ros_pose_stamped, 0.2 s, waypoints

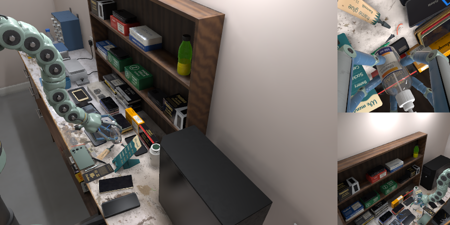R 613 14 135, 67 2 -74, 74 2 67, 58, tips 0 -35 190, 28 -9 191, 21 29 191, -21 28 191, -27 -9 191. Camera 245 -970 1059, 46 65 -61, 83 -56 4
pose: {position: {x: 0.6125, y: 0.0141, z: 0.1353}, orientation: {x: 0.652, y: 0.668, z: 0.257, w: 0.250}}
gripper: {position: 0.0582}
thumb: {thumb_x: 0.0000, thumb_y: -0.0349, thumb_z: 0.1904}
index: {index_x: 0.0281, index_y: -0.0091, index_z: 0.1910}
middle: {middle_x: 0.0211, middle_y: 0.0291, middle_z: 0.1910}
ring: {ring_x: -0.0206, ring_y: 0.0284, ring_z: 0.1910}
little: {little_x: -0.0271, little_y: -0.0088, little_z: 0.1911}

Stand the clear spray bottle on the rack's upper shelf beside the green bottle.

pose: {position: {x: 0.6124, y: 0.0142, z: 0.1358}, orientation: {x: 0.652, y: 0.668, z: 0.257, w: 0.250}}
gripper: {position: 0.0432}
thumb: {thumb_x: 0.0000, thumb_y: -0.0274, thumb_z: 0.1886}
index: {index_x: 0.0127, index_y: -0.0043, index_z: 0.1866}
middle: {middle_x: 0.0117, middle_y: 0.0160, middle_z: 0.1874}
ring: {ring_x: -0.0112, ring_y: 0.0155, ring_z: 0.1874}
little: {little_x: -0.0118, little_y: -0.0040, little_z: 0.1863}
